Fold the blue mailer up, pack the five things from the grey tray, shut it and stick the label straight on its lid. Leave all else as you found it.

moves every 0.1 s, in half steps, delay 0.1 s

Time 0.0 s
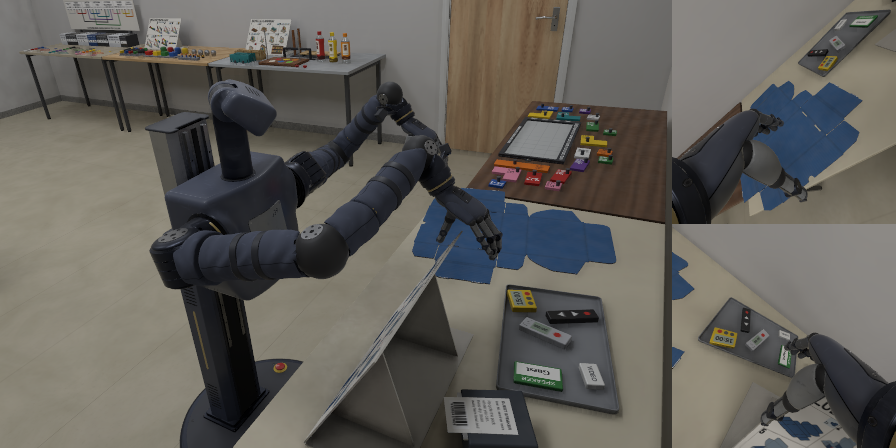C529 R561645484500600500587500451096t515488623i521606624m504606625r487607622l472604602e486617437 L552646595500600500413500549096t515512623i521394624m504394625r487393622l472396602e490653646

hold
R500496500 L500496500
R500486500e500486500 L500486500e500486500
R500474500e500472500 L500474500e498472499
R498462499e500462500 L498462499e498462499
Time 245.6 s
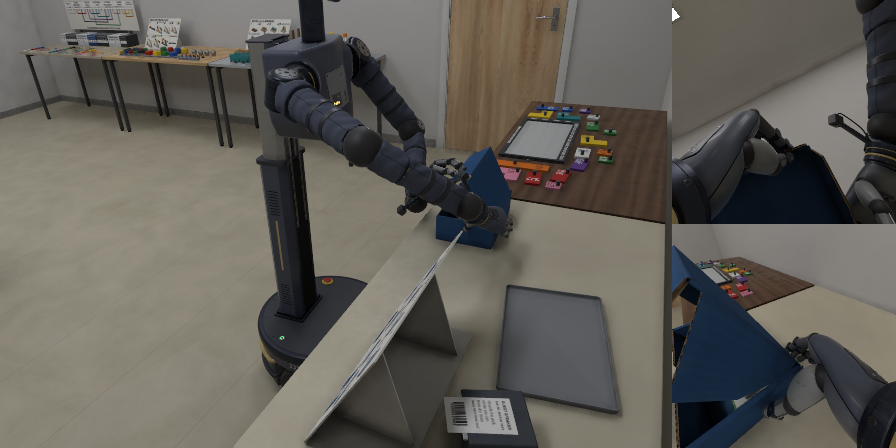C529 R594686571492578561599500514086t515496624i521597625m504597625r487598621l472598605e509606531 L578653590568476431522597488000t514461624i520449626m503446624r487446623l472448609e557652691

hold
L504514501504502507500t502487496i500506498m501504499r501503499l500501500
L501518502507502511500t499500500i500499500m500501500r500501500l500499500
L501520502509500513500t500501500i500499501m500499500r500499500l500499500
L501520502507500512500t500502500i499496501m500498499r500498499l499498500
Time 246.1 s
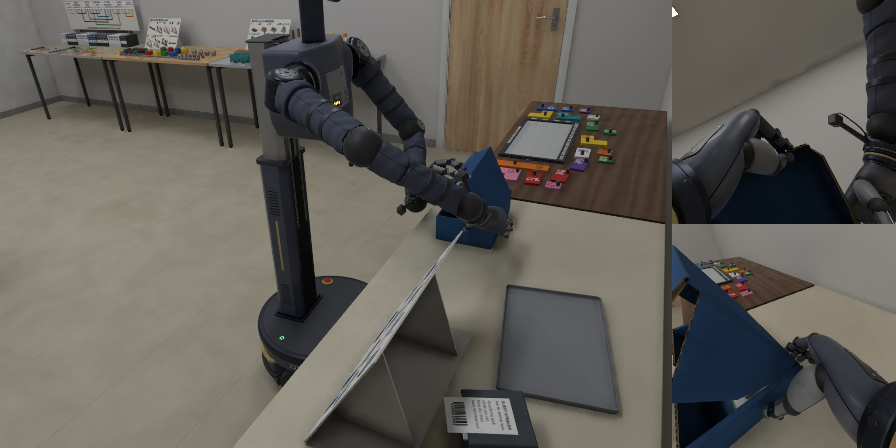C529 R594686571492578562599500514086t515496624i521597625m504597625r487598621l472598605e509606531 L578654590569480430519598491003t514463625i521447626m503444626r486443624l472447610e557652693

L499520502507500512500t500503499m500498498r500498499l499498500
L499520502508502515500t501507499i499490500m500494499r500494498l501489499
L499520502506502514500t501515499i500483497m500490499r501490498l501480499
L502524501506500514500t501512500i501482497m501485499r501488497l501483499
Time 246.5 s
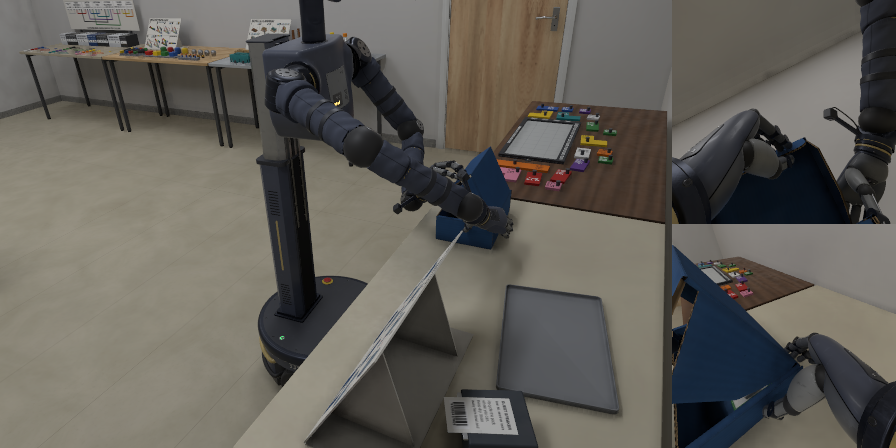C529 R594686571492578562599500514086t515496624i521597625m504597625r487598621l472598605e509606531 L577657590570488429511599495013t514467624i520441628m503437626r486436624l471443610e557653695

L504526499506500514500i501490498m501488498r502492497l501489500
L507526498507500512500i501499500m501493498r502497497l501497500
L507520498506500508500m501499499
Li500504501m500502500r501503499l500501500
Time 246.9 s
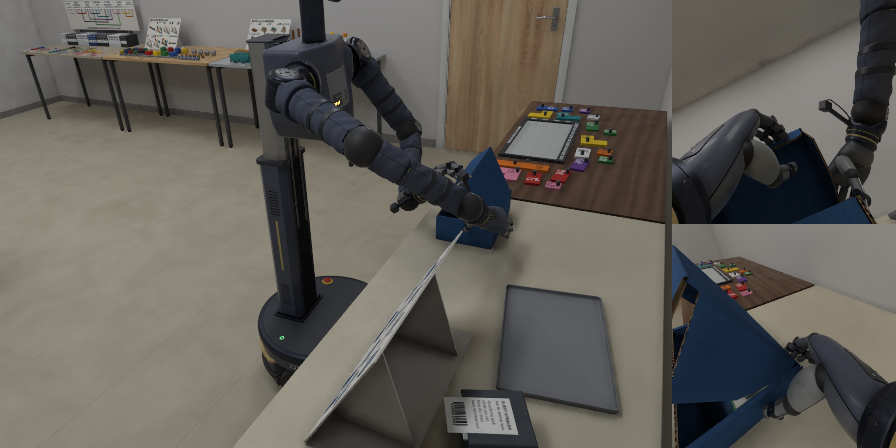C529 R594686571492578561599500514086t515496624i521597625m504597625r487598621l472598605e509606531 L578662590570498429502600499042t514479624i521425625m504419624r488419620l473425609e555654696

Lm500504500r500504500
Li500504500m500506500r500505500
Lm500507500r500506501
Li500503499m500507500r499506501
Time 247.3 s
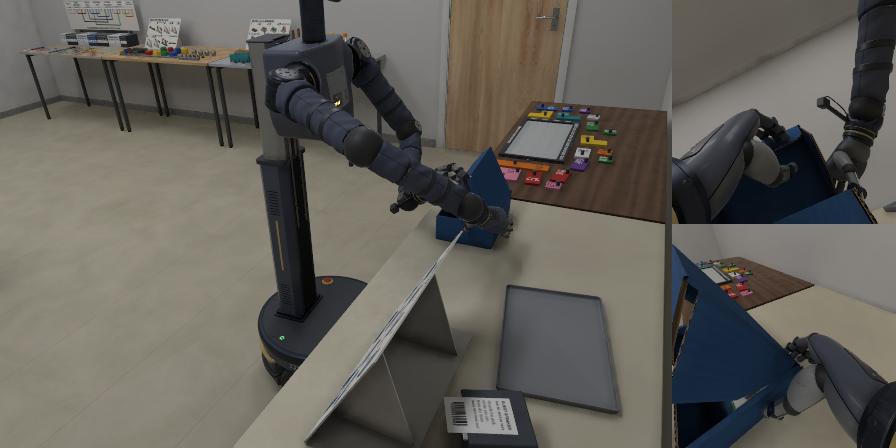C529 R594686571492578561599500514086t515496624i521597625m504597625r487598621l472598605e509606531 L578663590570499429501600500040t515479624i521428626m505421625r489421620l473426609e555654696

Lm500507500r499508501
Li500499500m499507500r499510500
Lr500510499
Lr500509499
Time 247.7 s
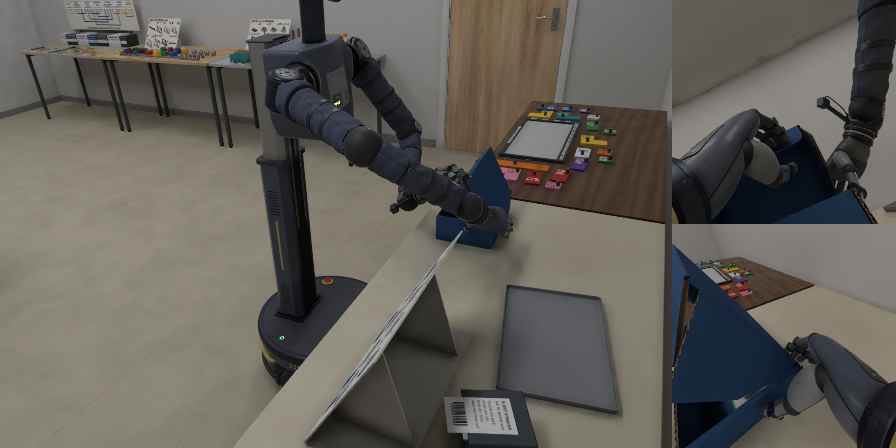C529 R594686571492578562599500514086t515496624i521597625m504597625r487598621l472598605e509606531 L578663590570499429501600500036t515479624i521430625m504426625r488425622l473426609e555654696

Lm500502500r500508499
hold
Lm500499500
hold
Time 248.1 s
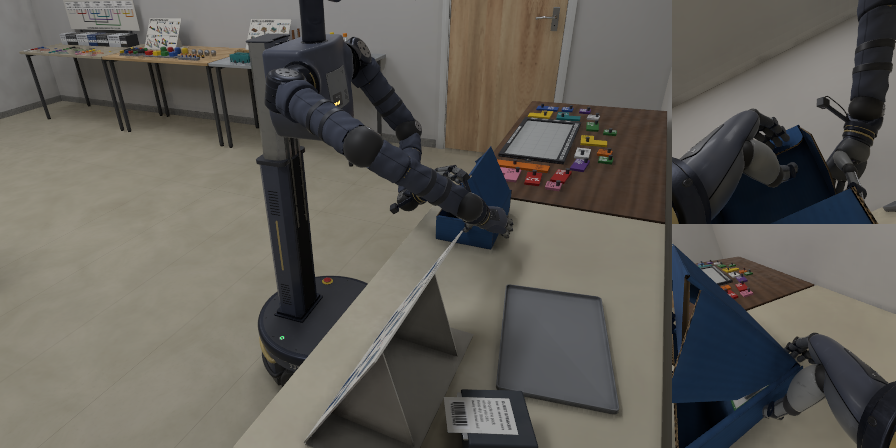C529 R594686571492578562599500514086t515496624i521597625m504597625r487598621l472598605e509606531 L578663590570499429501600500035t515479624i521429625m504429625r487429622l473426609e555654696

L502504499
L504510499r500505498
L505518497499500502500r500504498
L507520498
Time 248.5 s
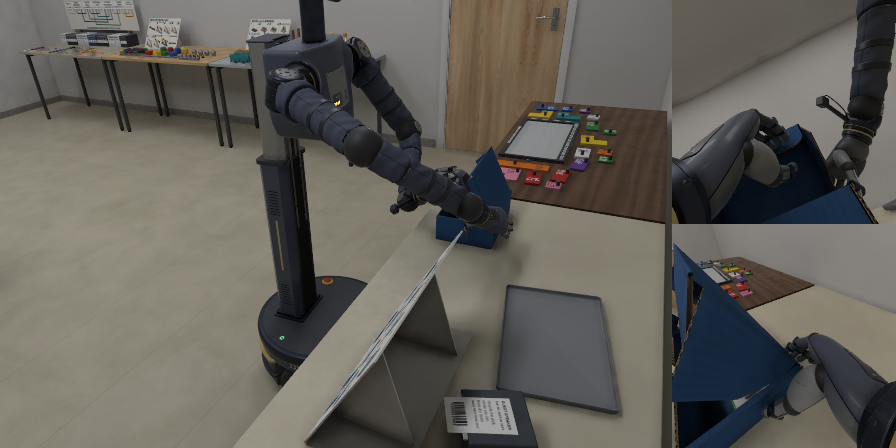C529 R594686571492578561599500514086t515496624i521597625m504597625r487598621l472598605e509606531 L578665590570499429501600500036t515479624i521429625m504428625r487430621l473426609e555655695

L507518496
L508518494r500502500
L510516495r500501500
L507510496
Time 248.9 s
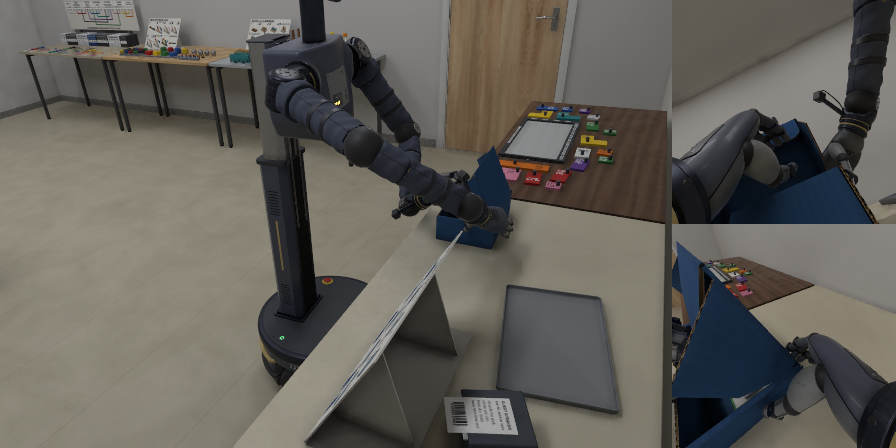C529 R594686571492578561599500514086t515496624i521597625m504597625r487598621l472598605e509606531 L580668589570500429501600500036t515479624i521429625m504428625r487431620l473426609e554655693

Lr500497501
Lr500496501
hold
hold
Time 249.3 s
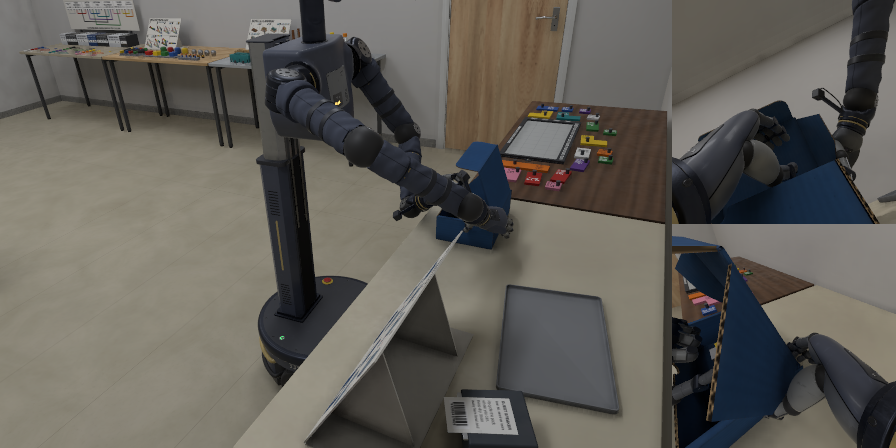C529 R594686571492578562599500514086t515496624i521597625m504597625r487598621l472598605e509606531 L580669589570500429500600500035t515479624i521429625m504428625r487428621l473426609e554655692

hold
R489498461 L460492523t501499500i500501500r500504500l500505500
R475494424497500495500t500505500i500495500m500496500r500495500 L425484548501500502500t501493499i500504499m500501500
R453476421493504483500t500512500i500488500m500488500r500487500l500493503 L431478571506498508500t500497500i500503500m500503500r500503500l500503500
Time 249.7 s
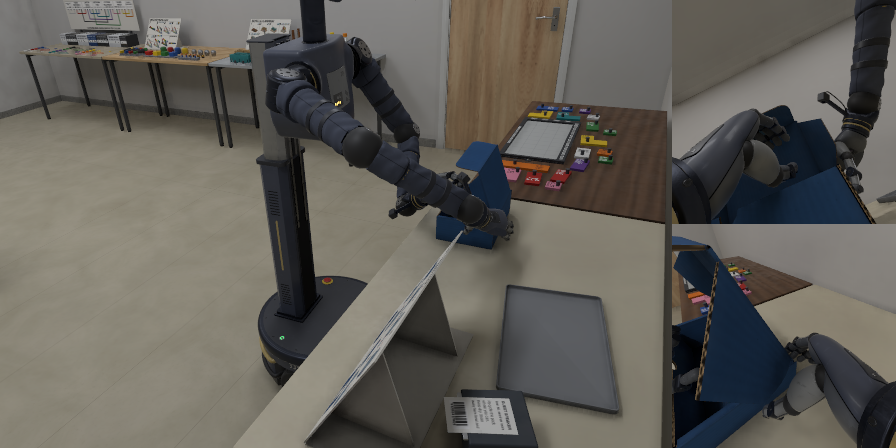C529 R592685563493579561599498514084t515497624i521596625m504596625r487597621l472598605e506606529 L572667594570501429499600500033t515477624i521430625m504428625r487431622l473429609e552656699

R433460444488508471500t500512500i500488500m500488500r500487500 L458472585512496514500t500495499i500503500m500501500r500502500l500501500e504484597
R421448464482510463500t500511500i500488500m500488500r500487500l501493503 L488470597517496520500t501488497i500506499m500504499r500501500e513468608
R417442477481512459500t500511500i500488500m500488500r500488500l501489501 L509470601518496524500t500499500i500501500m501500500e514456615
R417440484481512459500t500511500i500488500m500488500r500488500l500486501 L520470602519496527500t500494499i500504499m500503500e510446614
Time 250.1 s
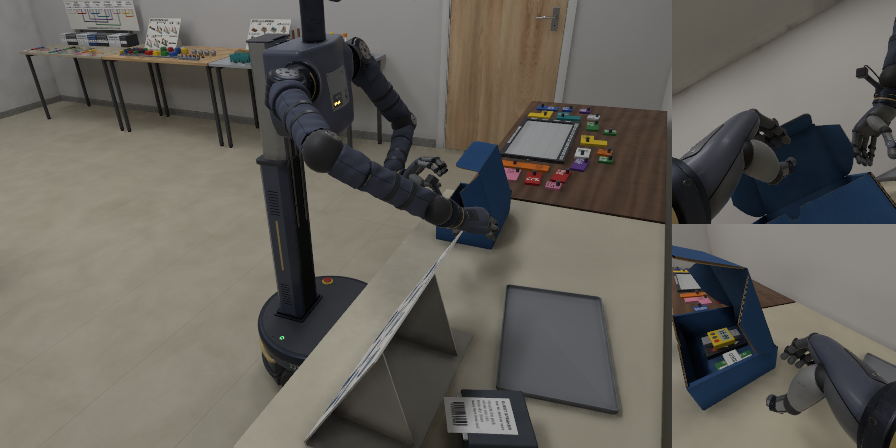C529 R577675553518584550596474508053t515512625i521580625m504580625r487580621l473588609e478602516 L568662614571520432484598512020t516468622i521435625m504432624r487432621l473430609e554650722

R423444485483514459500t500510500i500488500m500488500r500488500l500489500 L521468596519494527500t499506502i500498501m500501501e508438605
R444456492492516470500t500509500i500495500m500495500r500495500l500489500 L519474575512494522500t500499500i500501500m500501500e504446576
R465470498501518484500t500508500i500495500m500495500r500496500l500496500 L518482551505496518500t500505501i500497500
R480476504506520487500t500506498i500495499l500494500 L519486541503496518500i500498500
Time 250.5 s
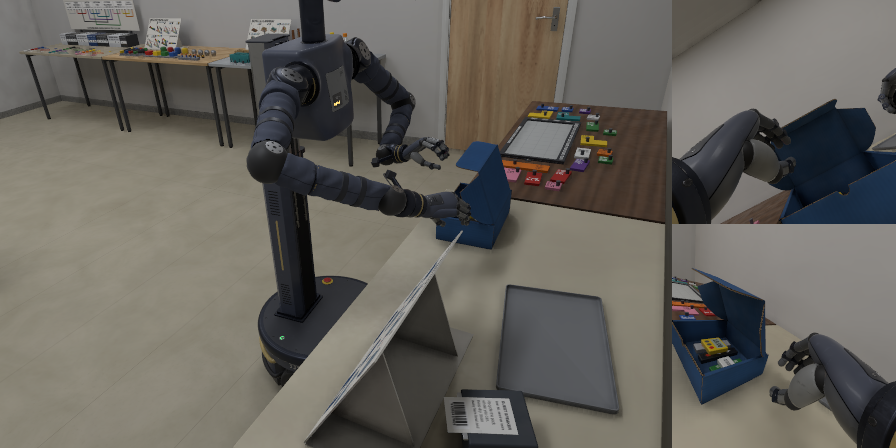C529 R565665551543581540589454500031t515524625i521570625m504570625r487570621l473573609e452606515 L572657631568539438467592521022t515470624i521435625m504433625r487432621l473430609e555638741

R482478505507520490500t500501500i500498500l500498500 L521486542502496520500
R483478507511524491500t500504499i500498499l500497500 L526482539495494524500
R488476513517530493500t500497501i500501501l500499500 L534480533487492529500
R491476516523532494500t500501500i500499500m500499500 L540480527484490533500
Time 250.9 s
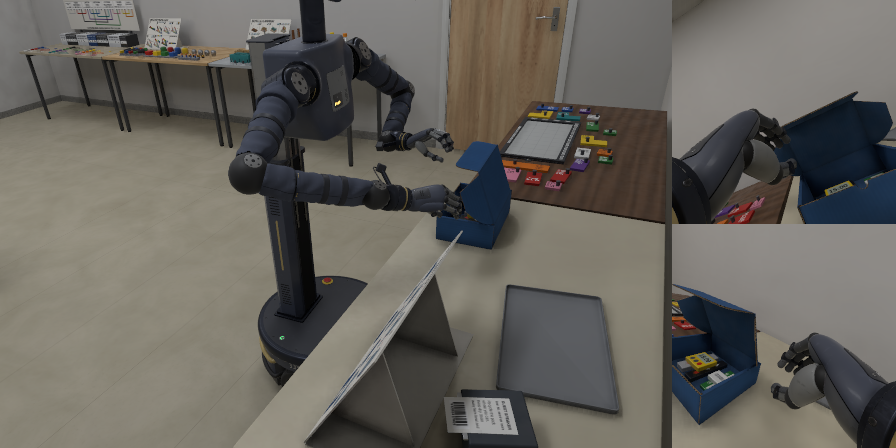C529 R562660552554576537584449483025t515527624i521566625m504568625r487568621l472571609e443613518 L577654639563548439452586518026t515473624i521433625m504432625r487432621l473430609e555632747

R496474520526538495500t500498500i500502500m501500500 L547480525478488537500
R499474523530542497500t500501500i500501500 L552478522475488543500
R501474525532544497500 L552476522472488544500e512460516
R501474525532544497500e500582556 L552476522472486544500e512458516
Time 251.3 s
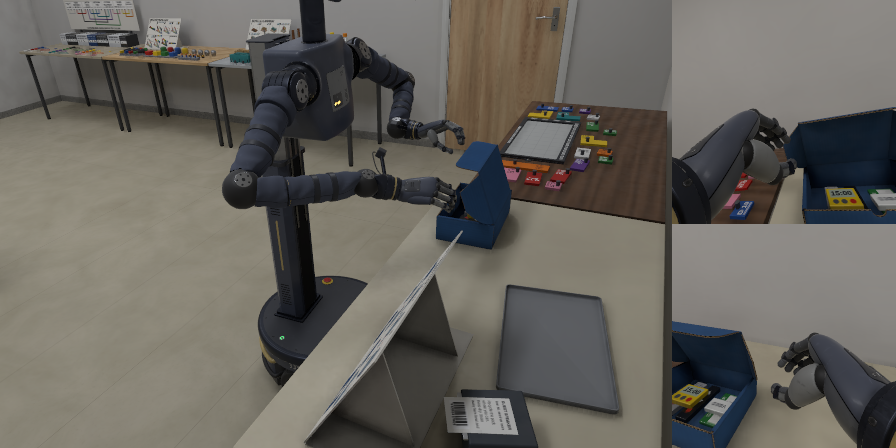C529 R562653557568565533570455445026t515526624i521568625m505568625r487568621l472570609e436630529 L588649645551555434425566497026t515473624i521433625m504432625r487432621l473430609e557622753

R503476526532544497500m499500500 L554478521472486544500e508460515
R505476526532542499500 L554480521472486544500
R508476530532542499500 L556482517473486542500
R514480529532542497500 L556488508473488540500
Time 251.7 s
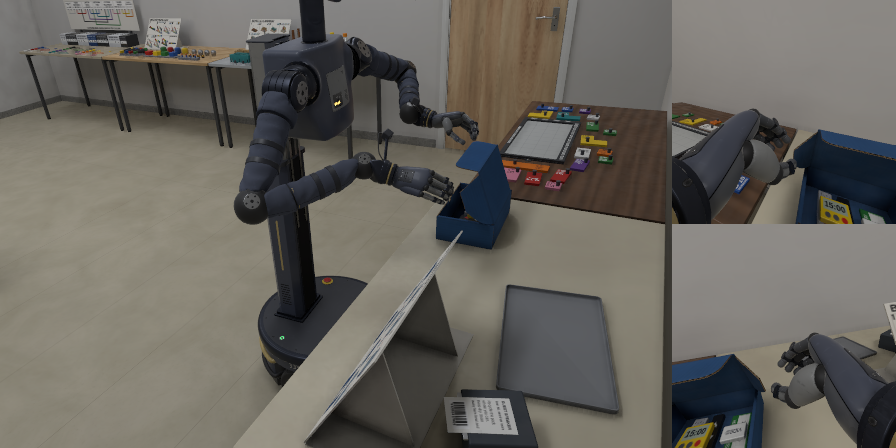C529 R563647562578557524547472416026t515527624i521568625m504568625r487568621l472570609e440648544 L600645648540555427409535477026t515473624i521433625m504432625r487432621l473430609e558614756

R531498528528536498500t500499500 L554508481479490534500
R546512526519526499500e574554572 L550526459487492523500
R537512517510514501500 L531522466495496511500
L510508486
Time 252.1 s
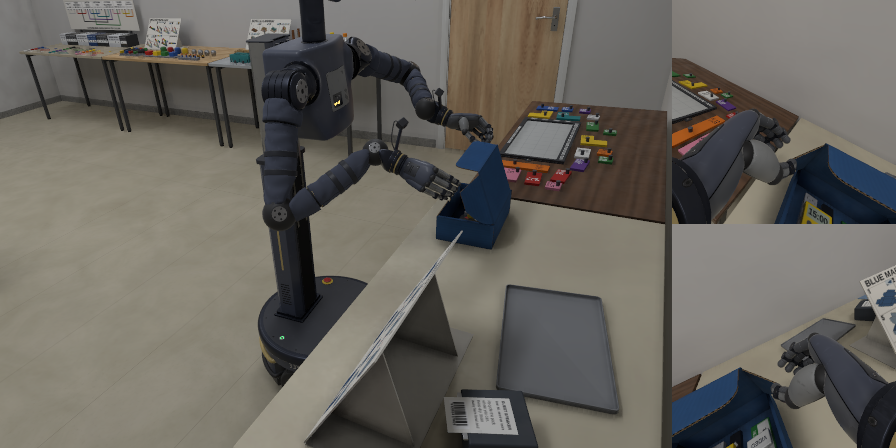C529 R570648567583554516529485405027t515526624i521568625m504568625r487568621l472570609e452660557 L609648643534553422406515470026t515473624i521433625m504432625r487432621l473430609e561616752

L496500499500500500500
L496498501
hold
hold
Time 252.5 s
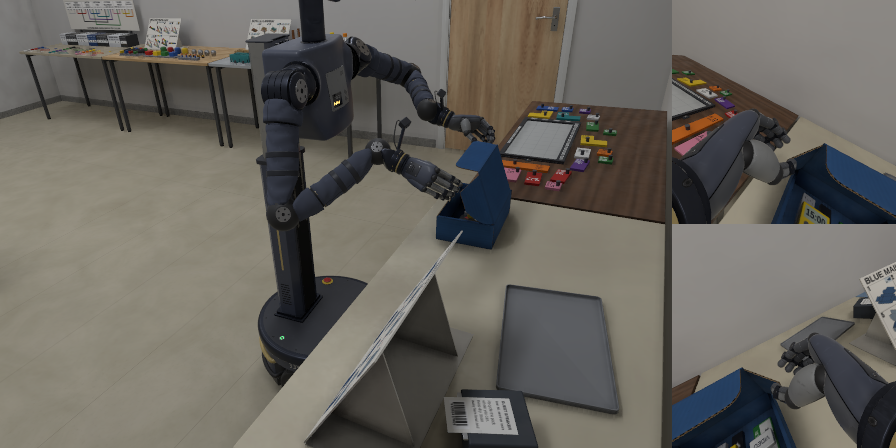C529 R570648567583554516528486405027t515526624i521568625m504568625r487568621l472570609e454661559 L609648642534553422406515469026t515473624i521433625m504432625r487432621l473430609e562617751

hold
R500500500
hold
hold
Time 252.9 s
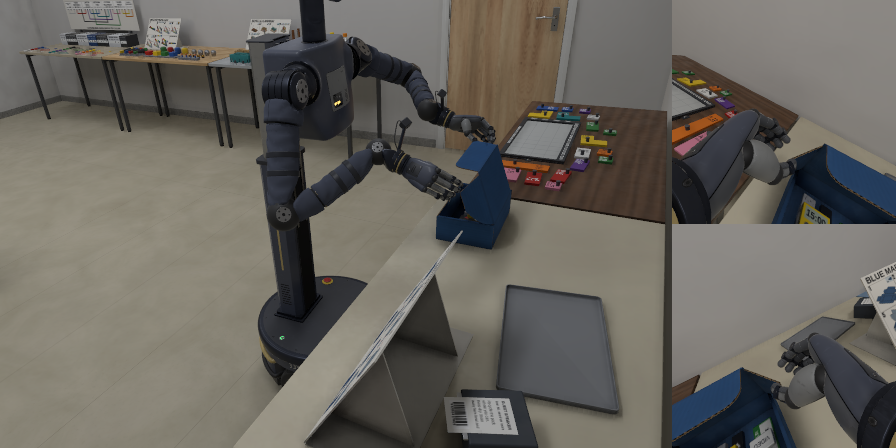C529 R570648567583554516528486405027t515526624i521568625m504568625r487568621l472570609e454661559 L610648642534553422406515469026t515473624i521433625m504432625r487432621l473430609e562617751

hold
R522514502500498500500 L508514480
R544528507500496500500 L516528461500502500500
R554534508 L523534452e520532456
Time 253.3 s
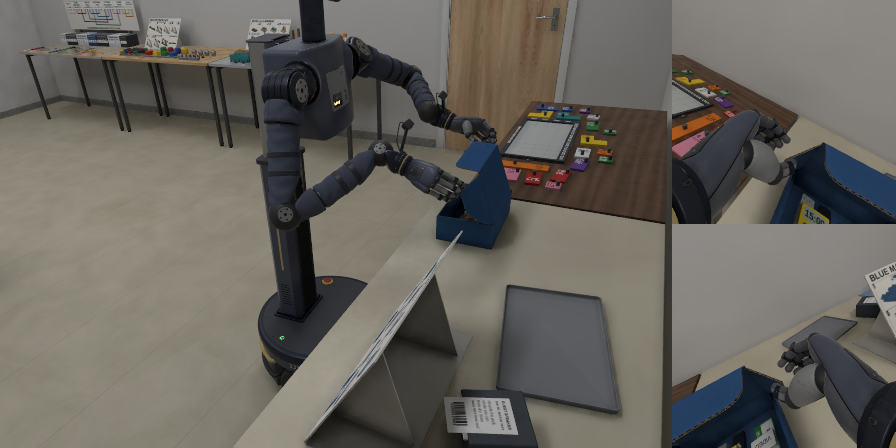C529 R575651568583554517529486406027t515526624i521568625m504568625r487568621l472570609e457662560 L611651638533553422406515470026t515473624i521433625m504432625r487432621l473430609e564621747

R550532507498498499500 L522532454500502500500e520526456
R538524505498496499500 L515522465
R522514504 L509514478
R510506503 L503506490
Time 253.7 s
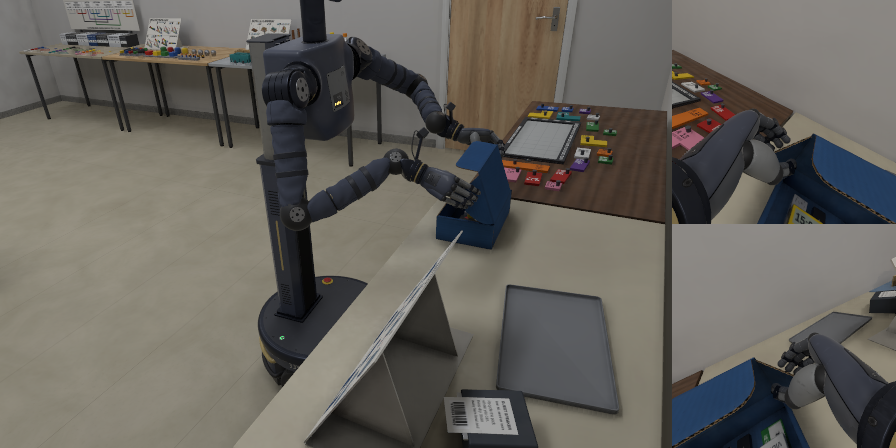C529 R583657569582554519531485406027t515526624i521568625m504568625r487568621l472570609e463663562 L615656630532553422405515471026t515473624i521433625m504432625r487432621l473430609e567626739

R502502501
hold
Rt500503500i500496500m500496500r500496500l500496500 Lt500497500i500503500m500503500r500504500l500504500
Rt500504500i500495500m500495500r500495500l500495500 Lt500496500i500504500m500504500r500505500l500505500
Rt500504500i500495500m500495500r500495500l500495500 Li500504500r500505500l500505500
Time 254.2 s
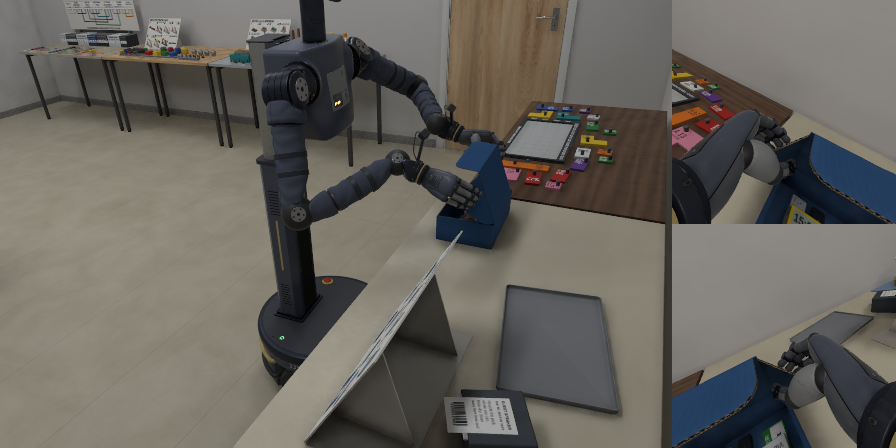C529 R584657569582554519531485406023t515527624i521566626m504566625r487566621l472568610e463663563 L615657630532553422405515471023t515472624i521434625m504434625r487434622l473432609e567626739

Rt500504500i500495500m500495500r500495500l500494500 Lt500497500i500504500m500504500r500505500l500505500
Rt500503500i500495500m500495500r500495500l500494500 Lt500497500i500504500m500504500r500505500l500505500
Rt500503500i500494500m500495500r500495500l500494500 Li500504500m500504500r500505500l500505500
Rt499504500i500494500m500495500r500495500l500494500 Lt500497500i500504500m500504500r500505500l500505500
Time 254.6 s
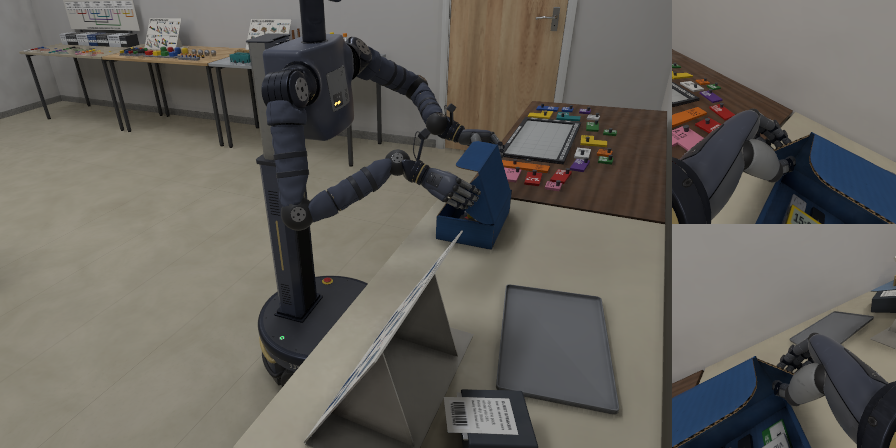C529 R584657569582554519531485406014t516531624i521560626m504560625r487560621l472562610e463663563 L615657630532553422405515471015t515468624i521439625m504438625r487440622l473438609e567626739

Ri500494500m500495500r500495500l500494500 Lt500497500i500504500m500504500r500505500l500505500
Rt500504500i500494500m500495500r500495500l500495500 Lt500497500i500505500m500504500r500505500l500505500
Rt500504500m500495499r500495500 Lt499497500i500505500m500504500r500505500l500505500
Rt500504500 Lt499496500i500505500m500504500r500500499l500503500
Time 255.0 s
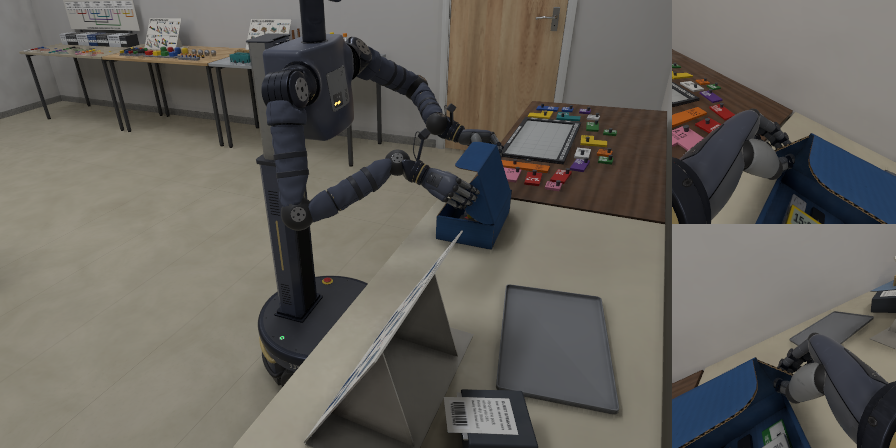C529 R584657569582554519531485406002t515536624i521553626m504553626r487554622l472554610e463663563 L615657630532553422405515471006t516465624i521444625m504444625r487446622l473445609e567626739

Rt500503499i500495498m501498499r500495500l501496500 Li500504500m500504500r500499500
Rt501512496i499491497m501497499r500495500l501495500 Lt501500500i500501500m500499500r500501500l500502500
Rt502520492i499488495m501495498r501497499 Lt501492497i499505498m500501499r500501500l500502500
Rt503523490i499487494m500495497r501496498 L501500498t502484494i499509496m500503498r501503499
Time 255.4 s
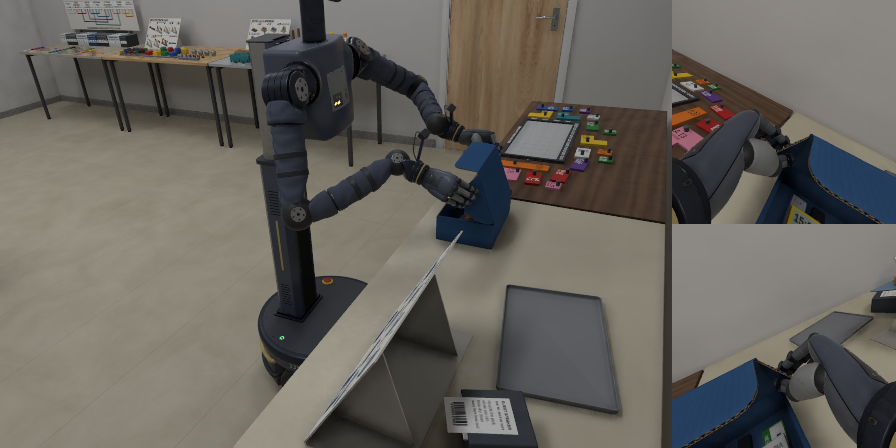C529 R584657569582554519531485406000t515536624i521551626m504552625r487550622l472551610e463663563 L615657630532553422405515471002t515463624i521447626m504446625r487446622l473447609e567626739

Rt503524490i499487494m500495497r501495498 Lt502478491i499512495m500505498r501504498
Rm500495498r501496498 Lt502480492
Lt502480492i499512495m500505498r500503499l500501500
Rr501496498
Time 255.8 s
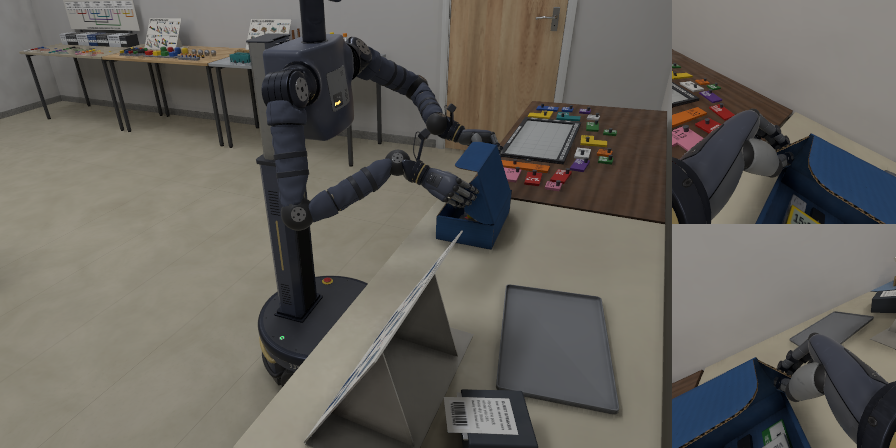C529 R584657569582554519531485406000t515537624i521550625m504551625r487549622l473548610e463663563 L615657630532553422405515471000t515461624i521448625m504447625r487448621l473449609e567626739

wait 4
R498498499
hold
hold
hold
R503496503502510499500 L499498496500490500500
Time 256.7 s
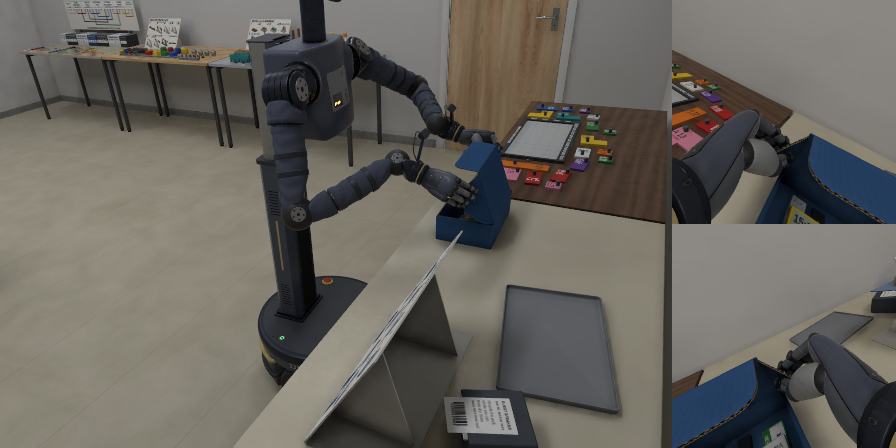C529 R584657569582554519531485406000t515537624i521550625m504550625r487549622l473548610e463663563 L615657630532553422405515471000t515461624i521448625m504448624r487448622l473449609e567626739

R508494507505522497500 L501496490498480501500
R510494507505526497500e531514549 L500494487495476503500
R512494510505524497500e533510543 L498496487495476503500
R511494512506524495500e536506534 L496496484493476502500
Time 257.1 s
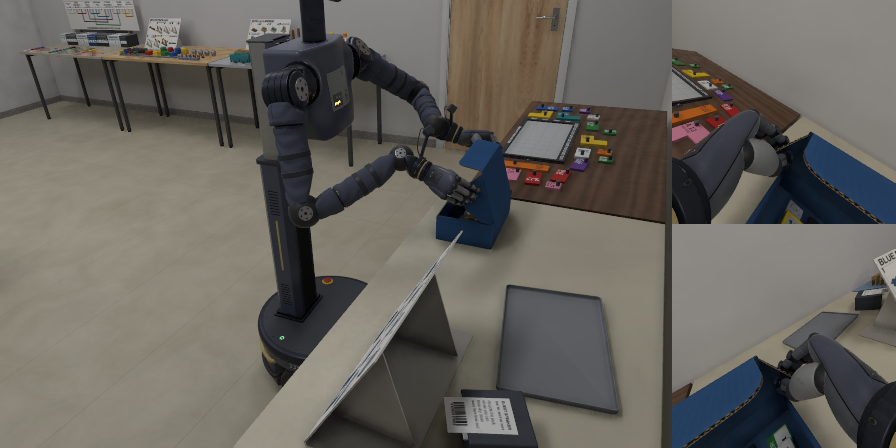C529 R585656569585552507517487402000t515538624i521551626m504550625r487548621l473548610e467665570 L616656628543552426411513457000t515461624i521448626m504448624r487449621l473450609e567630733

R509496513506524495500e537500522 L495496482494476500500
R508496515504524493500e538496513 L493496481494476500500
R509498517504524493500i498484494e536496511 L493496483492476500500t501481492i499515494l500501499
R509498517502522492500e537494509 L490498484490476497500
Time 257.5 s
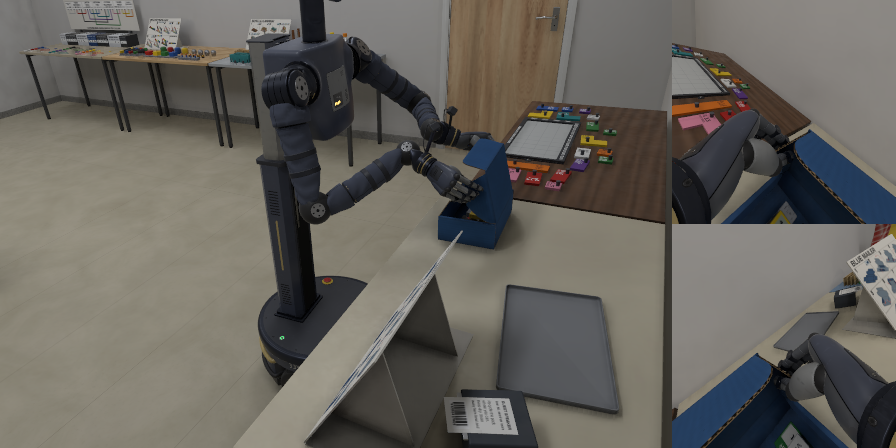C529 R587655571587549491495490401000t516539624i522553626m504550625r488547621l473548610e477665576 L616655626557549434421510439000t515460623i520446626m504448624r488450621l473450609e567639721

R505500518501520490500e531494507 L488502486491480495500
R492508520500512487500e503500505 L477510493490488491500i500517492e477532479
R479516523496502486500e475506501 L468518503491498487500e461538503
R472522523492498485500e461508497 L466522509492502485500t499483493i499516494r500501500e454538515
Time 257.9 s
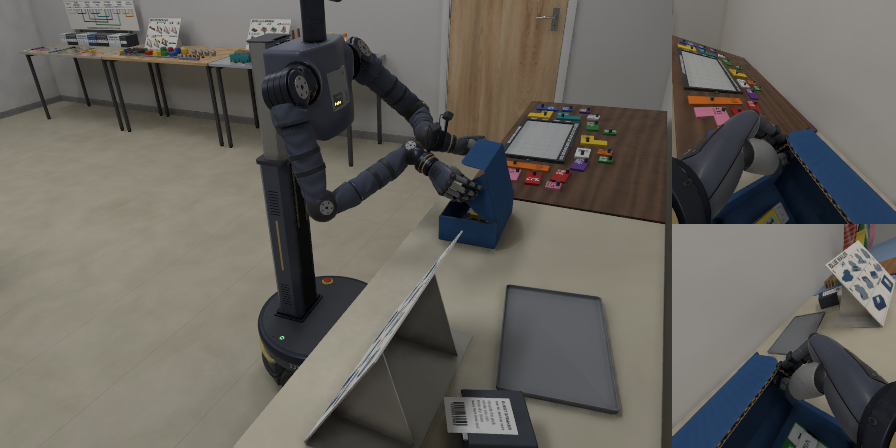C529 R585657573589542481483490402000t517539624i523553626m504550625r488547621l473548610e477665577 L612657626567541438429510430000t517459623i523445626m504448624r488450621l473451608e562645717

R472524523491498483500e463506497 L466522509490502484500e454536515
R477526520493496483500 L471524506490502484500e461528513
R482528518492496485500 L474528505493502483500i498518492r500501499e461526511
R485528516492498485500t500522491 L476530503493504483500e458526508
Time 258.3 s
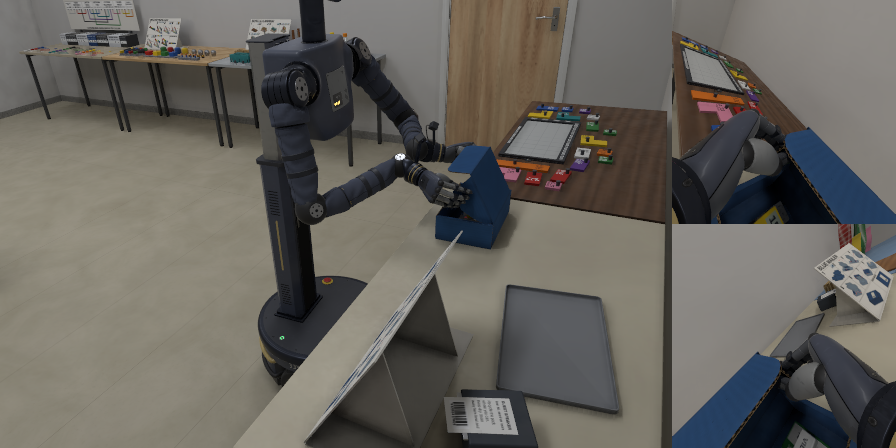C529 R580662576593529479482486403000t517539624i523553626m504550625r488547621l473548610e470666576 L607661629572529436431515429000t517459624i523445627m504448625r488451621l473451608e553652720

R485530516492498485500 L479530502492504485500i497516493
R487532515492496485500 L479530500492504485500
R488530513493496488500 L480528498494502486500t495482492e475516499
R492524512495498490500 L484524497495502490500e459524498
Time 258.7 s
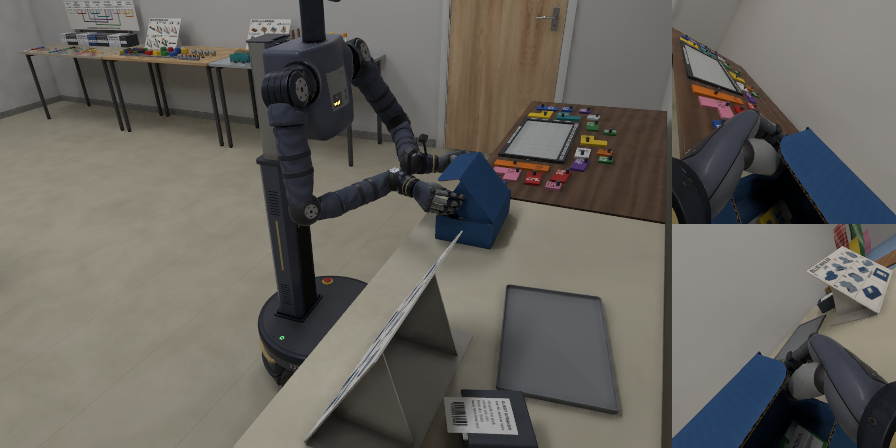C529 R577666578596518477480483403000t517539624i523553626m504550625r488547621l473548610e467667576 L604666630574518435433518428000t517459624i523445626m504448624r488451620l473451608e548654721

R497518510495498494500 L490520497496504493500e446528498
R500512508 Le461518499
hold
hold
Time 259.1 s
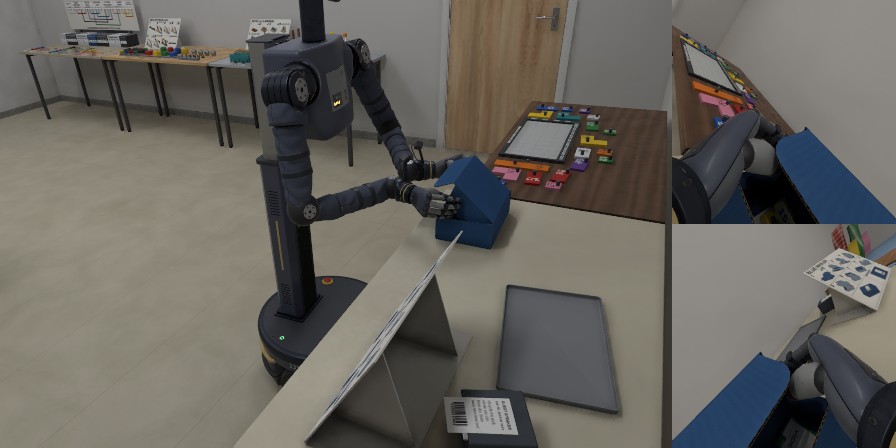C529 R575668579596513477479481404000t517539624i523553626m504550625r488547621l473548610e466667576 L602668631574512434433519428000t516459624i522445626m504448625r488451620l473451608e540659721

hold
R502506507503496505500 L495508494505502506500
R500508508505496510500 L492510498505502510500
R499508510505496512500t499522491i496482493r500499500 L490512497507502512500t496484493i497517493
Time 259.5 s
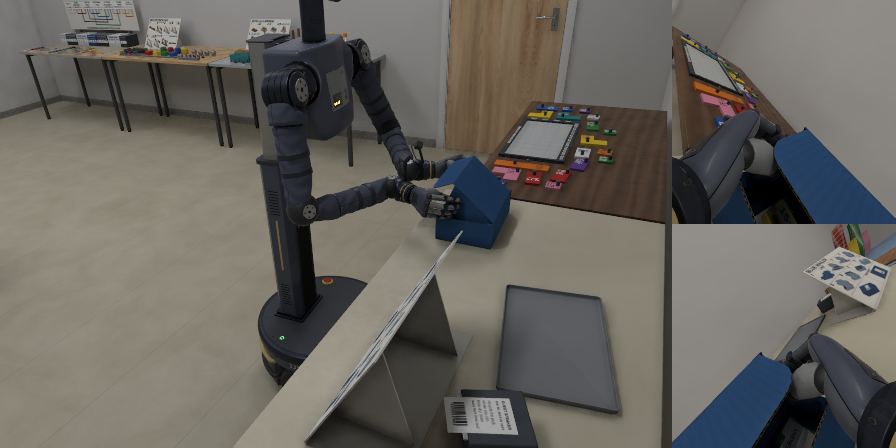C529 R575669579596515477480482404000t517539624i523553626m504550625r488547621l473548610e466667576 L602669631574514435433519428000t516459624i522445626m504448625r488451620l473451608e539659721

R499508510505496512500t499517493i497487495m500497498r501500500 L490510497507502512500t497487495i498513495m501504498
R502506509t499506498i498496499m500499500r501500500 L492508498t499496498i500505498m500501499
Rt499500500i498501501m500502501r500501500l500501500 Lt501501500i502500500m500499500r500499500l500499500
Rt500498500i500503501m500503500r499502500l500502500 Lt501502500i501499500m500498500r500498500l500498500
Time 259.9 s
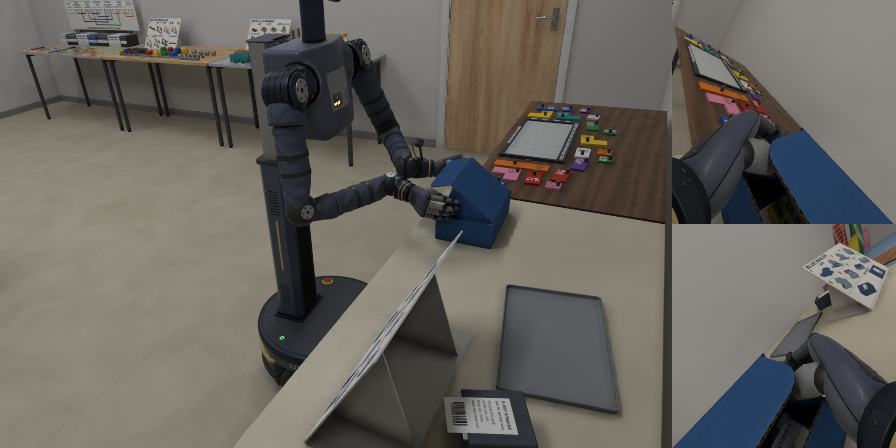C529 R574670580595520478482484403000t517537625i523554627m504551626r488547621l473549610e464667577 L601670631573520435432517428001t516460624i522443627m504446625r487451620l473450608e538659722

Rt500497500i500503501m500504500r499504500l500504500 Lt500503500i500498500m500497500r500496500l500496500
Rt500496500i500503500m500504500r500505500l499505500 Lt500504500i500497499m500496499r500495500l500495500
Rt499489500i499513498m500512500r500512500l500514500 Lt499510500i500488499m500491499r500490500l499486501
Rt499493500i498513497l500513500 Lt499508501i499490499m500489500r500491501
